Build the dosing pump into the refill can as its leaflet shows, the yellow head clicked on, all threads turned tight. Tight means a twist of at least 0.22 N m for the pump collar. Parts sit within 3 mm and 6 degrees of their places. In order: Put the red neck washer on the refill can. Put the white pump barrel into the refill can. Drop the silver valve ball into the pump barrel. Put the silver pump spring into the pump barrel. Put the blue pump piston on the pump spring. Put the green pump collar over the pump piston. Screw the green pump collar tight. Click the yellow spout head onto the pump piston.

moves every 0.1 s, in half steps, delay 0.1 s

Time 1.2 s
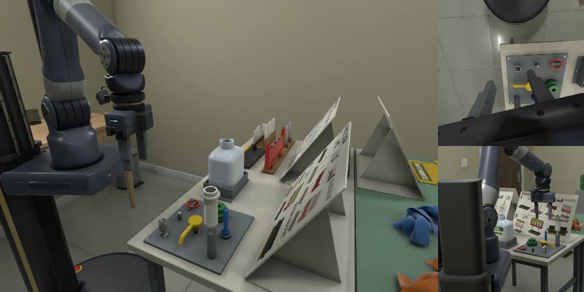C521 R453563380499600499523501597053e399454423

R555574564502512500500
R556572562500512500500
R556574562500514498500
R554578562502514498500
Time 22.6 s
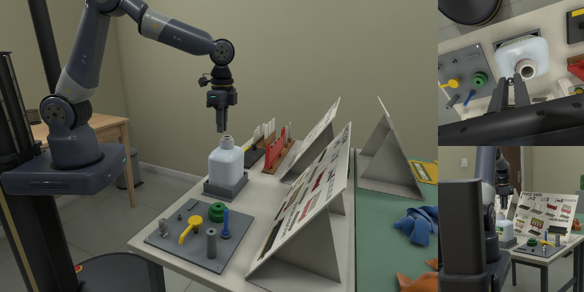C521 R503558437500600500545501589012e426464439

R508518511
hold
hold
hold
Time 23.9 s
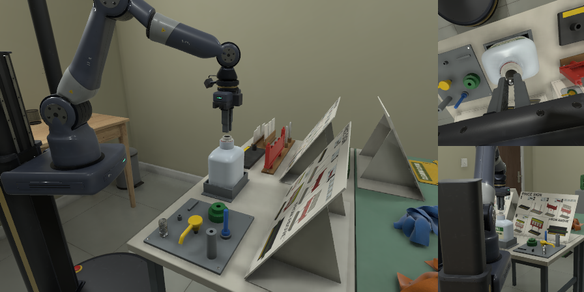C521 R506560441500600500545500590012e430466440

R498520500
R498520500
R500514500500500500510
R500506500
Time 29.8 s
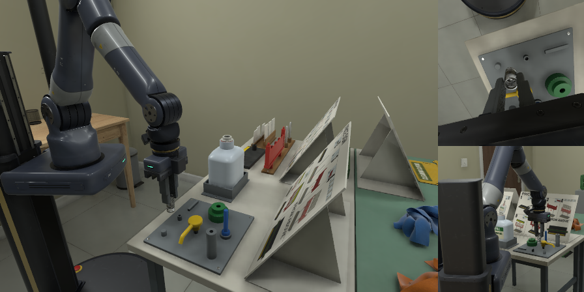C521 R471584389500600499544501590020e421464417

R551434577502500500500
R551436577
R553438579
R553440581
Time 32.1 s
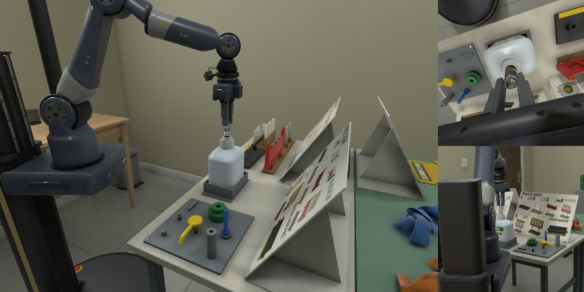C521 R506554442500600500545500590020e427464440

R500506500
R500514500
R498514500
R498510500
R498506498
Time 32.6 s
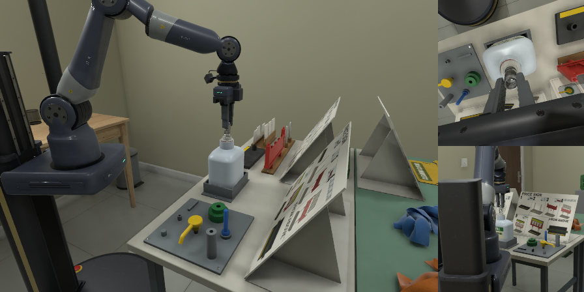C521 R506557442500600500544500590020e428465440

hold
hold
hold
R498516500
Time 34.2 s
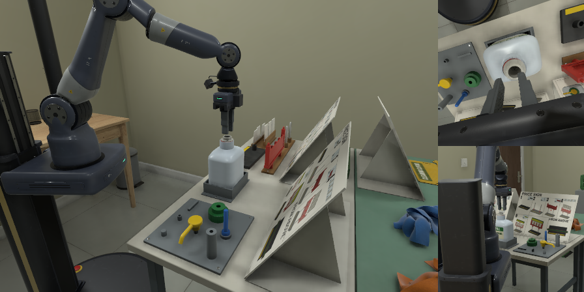C521 R506560436500600500544500590025e429465438

R495516404
R495530406
R496538408
R496542408
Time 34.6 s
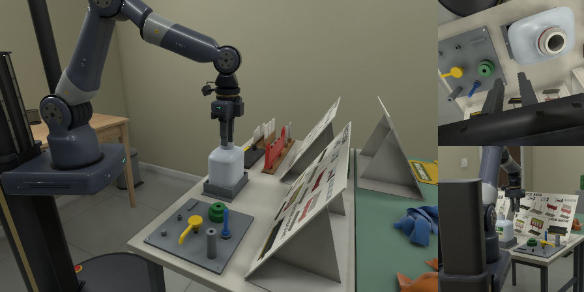C521 R505565415500600500544500590025e432468429

R494544408
R494544410
R494546410
R496548412
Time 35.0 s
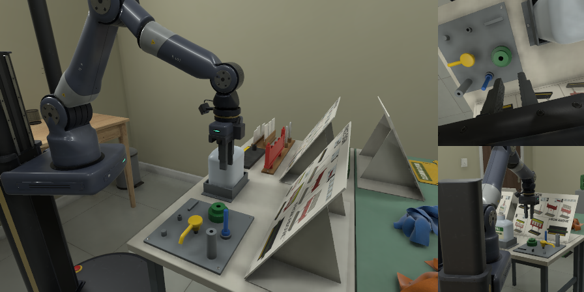C521 R504574398500600500544500590025e435471422

R495548416
R496548422
R497540440
R496530462
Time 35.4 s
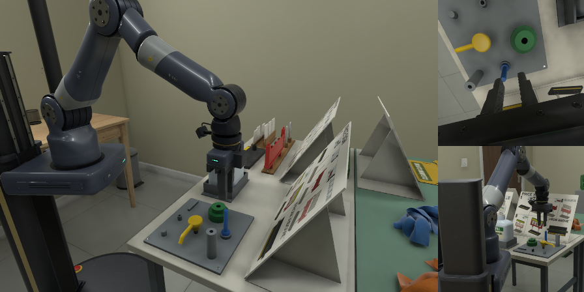C521 R503586379499600500544500590025e440481410

R497514482
hold
hold
hold
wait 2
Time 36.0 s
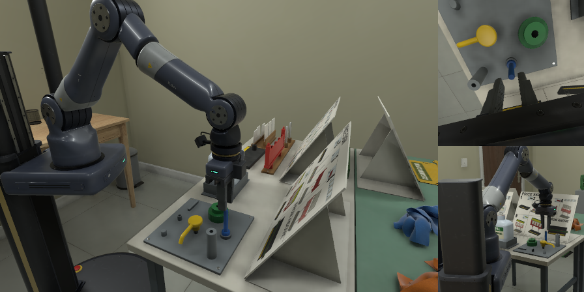C521 R503588377500600500544500590025e441482409

R498498502
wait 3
R500512500
R500526500
R500532500
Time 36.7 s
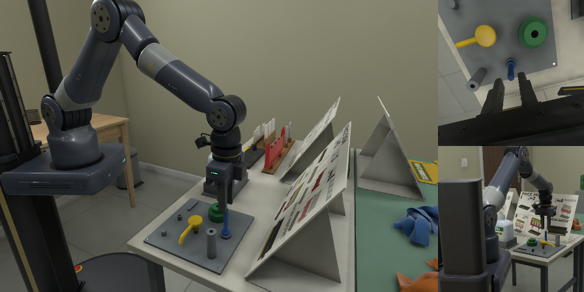C521 R504590377500600500544500590025e442483408

R498532500
R498528500
R498524500
hold
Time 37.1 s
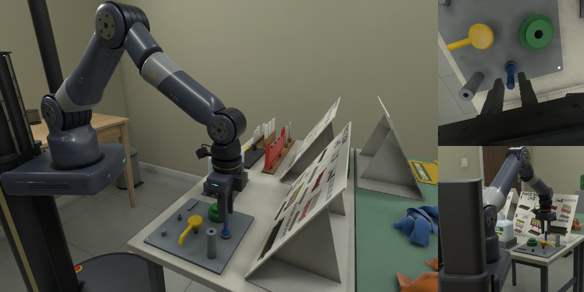C521 R504596377499600500544500590025e444486407

R498502500
hold
R498498500500500500475
hold
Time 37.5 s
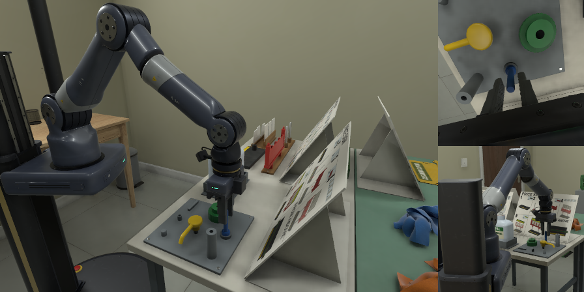C521 R504598377500600500544500590024e445487407

hold
hold
hold
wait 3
R498474502
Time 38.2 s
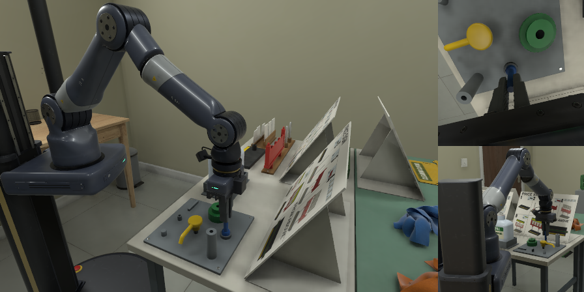C521 R504597377499600500544500590010e445487407

R499446506
R500426524
R499418545
R499418561
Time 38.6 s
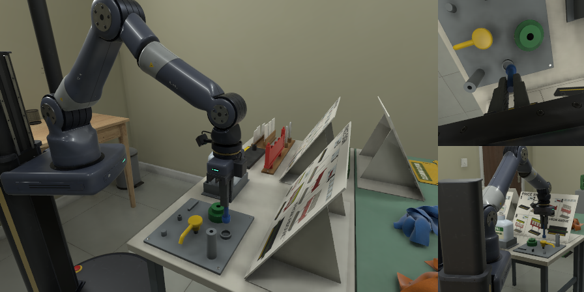C521 R504584382500600500544500590010e440479412

R501420573
R500430577
R501432581
R501436585502500500500
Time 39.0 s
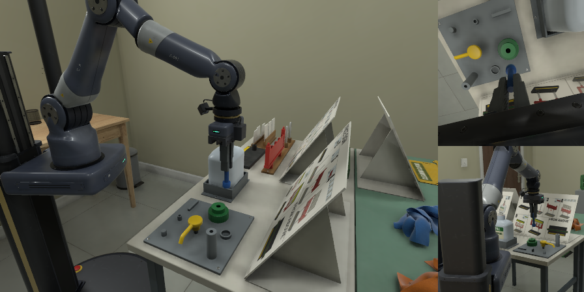C521 R504570396500600499544501590010e435472419

R501438585
R501442585
R502442587
R500444589
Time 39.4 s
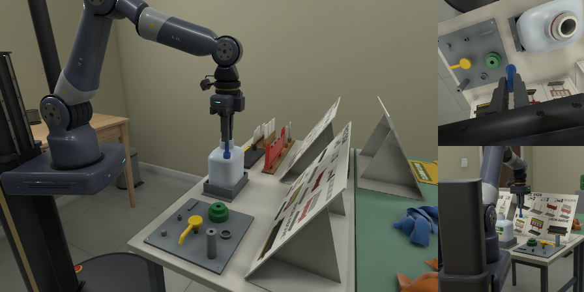C521 R505557415500600500545500590010e429466429

R500450591
R501460595
R502474591
R500498567
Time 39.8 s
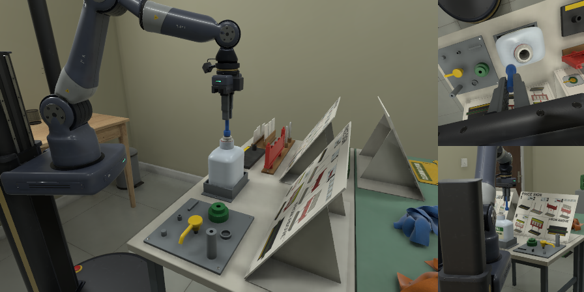C521 R506546437500600500545500590010e425463439

R499520535
R498520511
R498506502
hold
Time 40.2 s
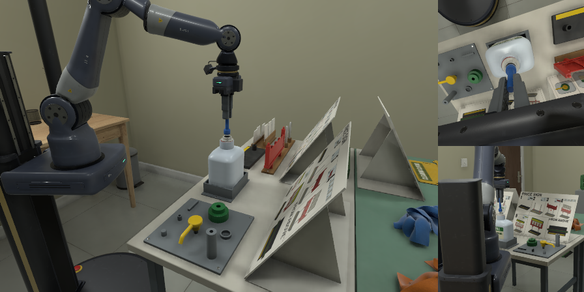C521 R506550442500600500545500590010e426463440

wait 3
R499500496
hold
hold
R498498498
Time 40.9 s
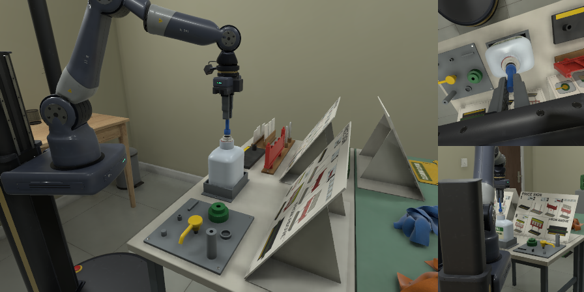C521 R506550442500600500545500590010e426463440

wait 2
R498506498
R496512499
R496512501
R498508500
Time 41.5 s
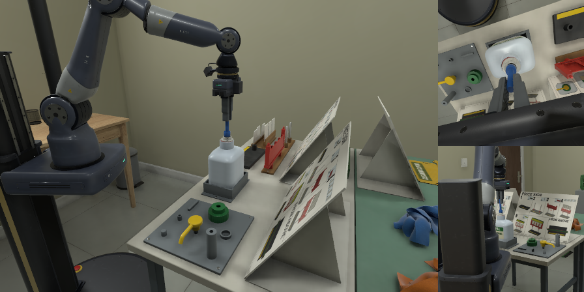C521 R506551442500600500544500590010e426464440

hold
R498502498
hold
hold
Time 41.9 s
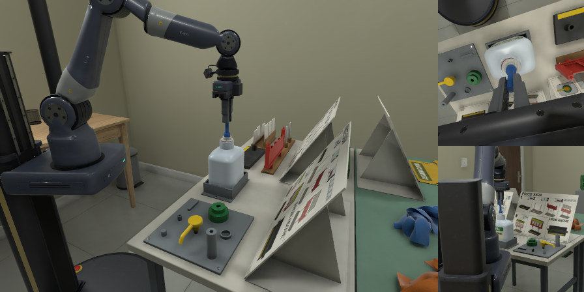C521 R506553442500600500544500590010e427464440

R498516498
R498534498
R498536500
R500526500
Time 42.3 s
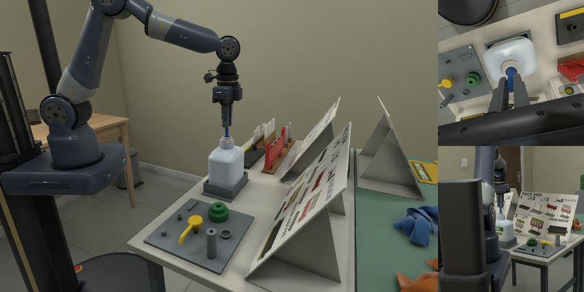C521 R506558442500600500544500590010e428465440

R498512498
R498502498
hold
hold
R498500498500500500511
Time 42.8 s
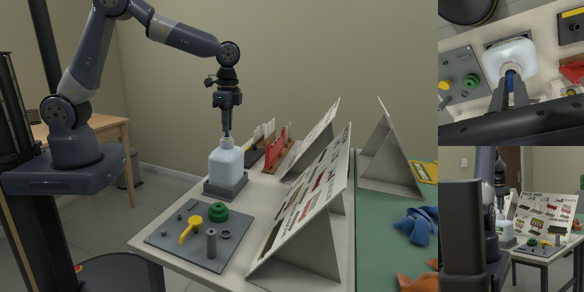C521 R506560442500600500544500590010e429465440

hold
hold
R498498500
R498484500500498500500
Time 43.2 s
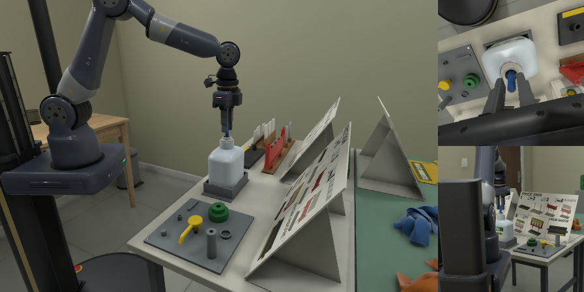C521 R506560442500600500544500590021e429465440

R498460498
R498444486500488500540
R495444466500474500540
R490462447500466500540
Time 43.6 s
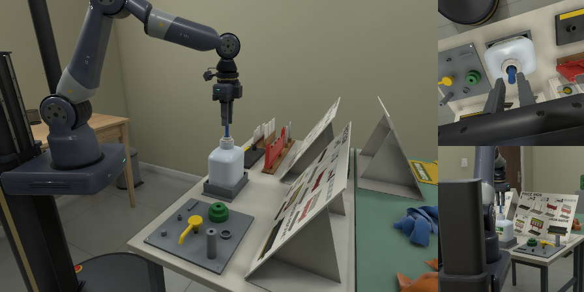C521 R505552440500600500538500592028e426463439

R487488431500464500539
R486512425500462500500
R488522425500462500500
R488530427500462500500
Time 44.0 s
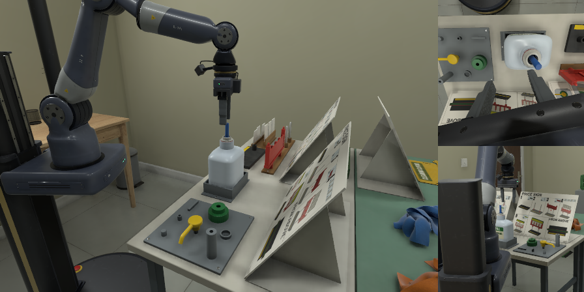C521 R503550427500600500515500599060e424463435

R487536431500464500500
R487542433500462498500
R488548439498462498500
R489556445498462500500
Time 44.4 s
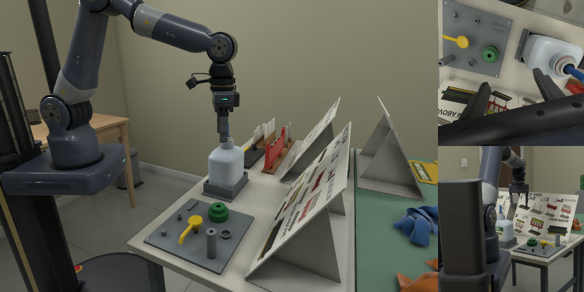C521 R501559411500600501483499599072e427465427

R493562453500464500500
R494566460500464500500
R493570469500464498500
R494572475500462498500
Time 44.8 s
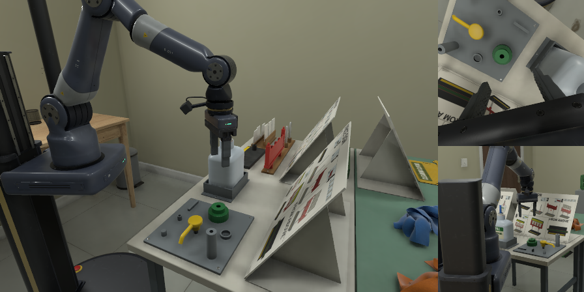C521 R499573401499600500457499590072e432470422

R495576479498462500500
R496576485498462500500
R496574490500464498500
R497566494500470498500
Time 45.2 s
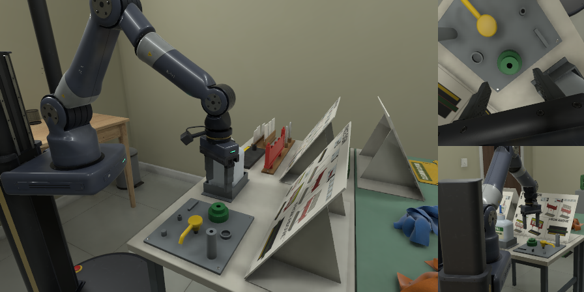C521 R499589397499600500433500574072e440477418

R497550496500478500500
R498528500500486500500
R500510500500494498500
hold
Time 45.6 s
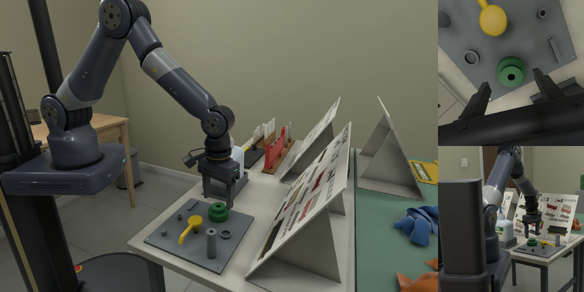C521 R499599396500600500422500563072e443480417

R498498500500500500500
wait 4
R498498500
hold
hold
R498512502
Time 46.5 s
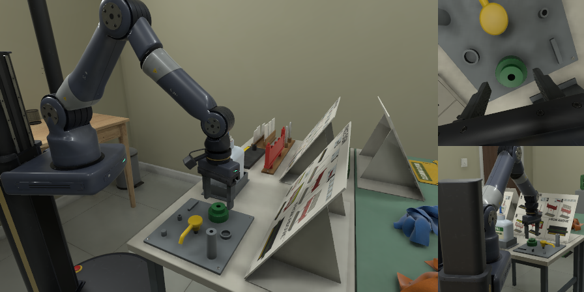C521 R499599396500600500422500563072e443480417

R498524502
R498532502
R498532500
R498530500
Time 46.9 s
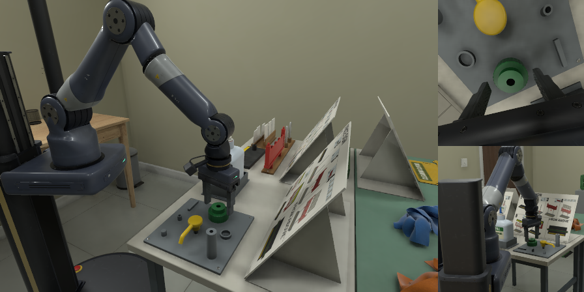C521 R499605397500600500422500563072e446484416

R498524500
R498512500
hold
hold
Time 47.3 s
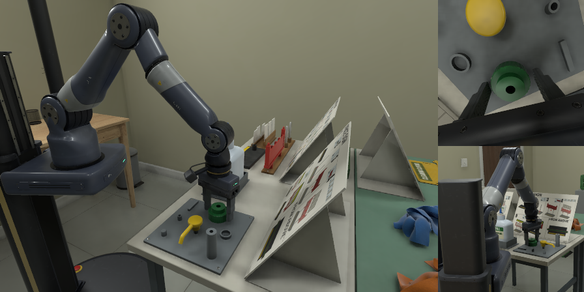C521 R499609397500600500422500563072e447486415

R498500500500500500460
R498500500500500500460
R498498498500500500460
R498498498500500500460
R500498500500500500490
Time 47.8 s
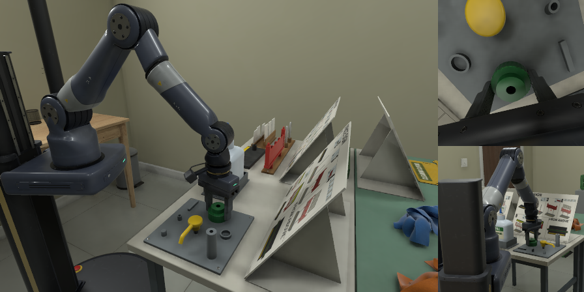C521 R499609397500600500422500563057e447486415

R498498500500500500490
R498498500500500500490
hold
hold
hold
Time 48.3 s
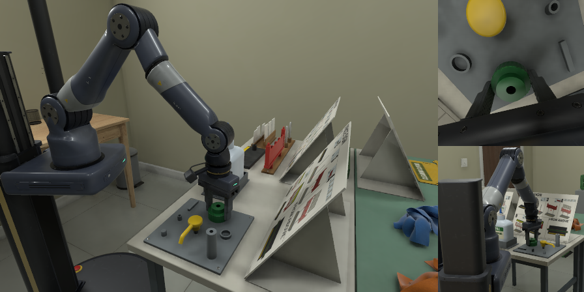C521 R499609397499600500422500563057e447486415

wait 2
R498474500500492498500
R499448504500484498500
R500426510500474500500
R503416518500466500500
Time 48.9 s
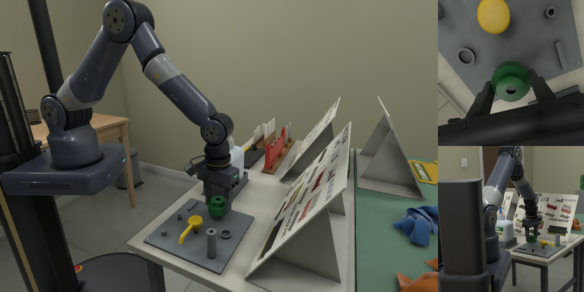C521 R499602397500600500417500556057e445482416

R504410526500462500500
R503416534500462500500
R504418540500462500500
R505418544500460500500
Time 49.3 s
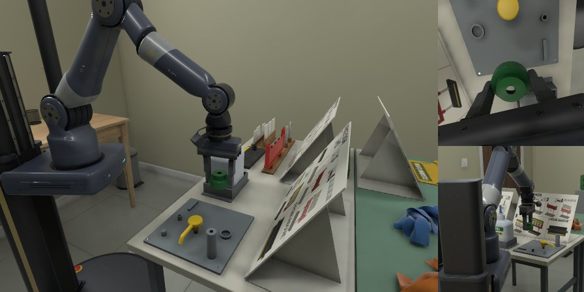C521 R500583403500600500405500531057e437473422

R506422548500460500500
R506424552502462500500
R506426554502462500500
R508426553500460500500
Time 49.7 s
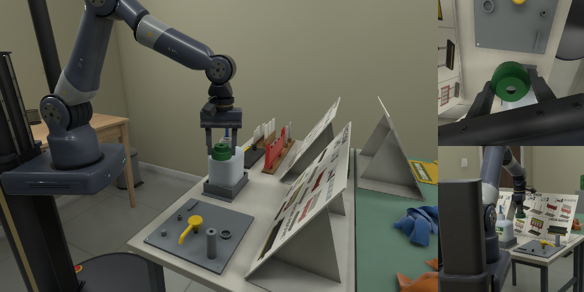C521 R502564416501600500400501498057e428465430

R507430556500462502500
R507430560500462502500
R508436562500462500500
R508442566502462500500
